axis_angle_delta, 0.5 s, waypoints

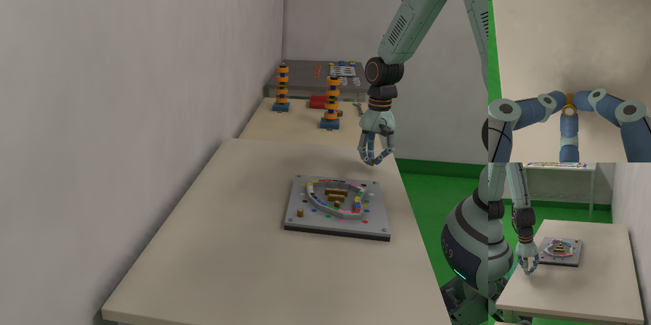R 151 -294 37, -1 1 -100, 79 -61 -1, 9, tips 0 -12 146, 10 6 146, -12 6 146. Base. Camera 574 731 484, -5 -91 -40, -100 5 0

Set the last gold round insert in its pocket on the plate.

position: 4.0 7.7 3.1; rotation: 0.00 -0.01 1.00 14.5; gripper: 0.0; thumb: 0.0 0.8 -0.4; index: -1.1 -0.6 -0.6; middle: 1.0 -0.5 -0.5
base: -0.1 0.0 0.0
